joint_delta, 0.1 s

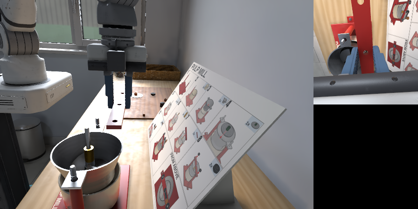R joints 41 32 95 1 53 -134, 485 -365 1059, 0 1 -100, 100 4 0, 26. Torso joints 591. Base. Camera 541 -743 1202, 7 93 -36, 100 -5 6

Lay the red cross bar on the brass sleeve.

R544523443497533458474 B500500500
